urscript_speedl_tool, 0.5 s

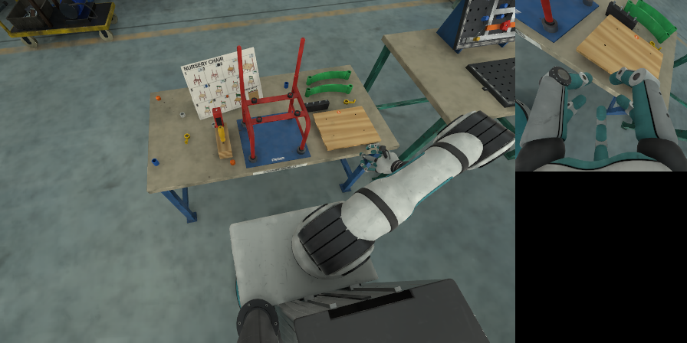R 522 890 557, -35 59 72, 90 42 10, 54, tips 0 -35 146, 33 -11 147, 21 28 147, -20 28 147, -33 -11 147. Base. Head -12 62. Camera 1033, 0 88 47, 100 0 0

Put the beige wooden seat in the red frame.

speedl(in_tool([0.006, 0.090, 0.193, -0.10, 0.59, -0.15]), a=5)
rq_move(166)
set_thumb([0.000, 0.000, 0.000])
set_index([0.003, 0.000, 0.000])
set_middle([0.000, 0.000, 0.000])
set_ring([-0.002, -0.001, 0.000])
set_little([0.000, 0.000, 0.000])
set_base([0.000, 0.000, 0.000])
set_head([0.00, 0.00])
